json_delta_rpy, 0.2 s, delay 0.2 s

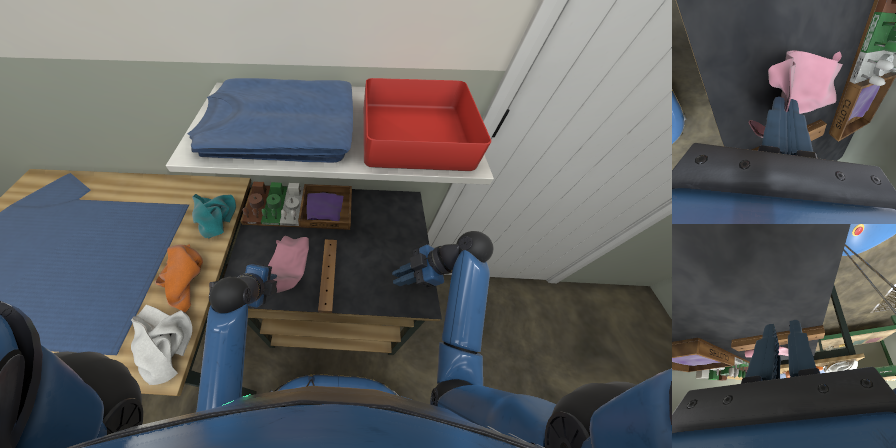R 430 -157 90, 0 60 -80, -100 0 0, 15. L 411 205 83, 54 -9 -83, 82 -14 55, 3. Head 3 54. Camera 103 4 794, 58 3 -81, 5 -100 0

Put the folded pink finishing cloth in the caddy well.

{"left": {"position": {"x": 10.3, "y": -2.9, "z": 17.4}, "rotation": {"roll": -0.5, "pitch": -3.8, "yaw": 1.0}, "grip": 0.00}}
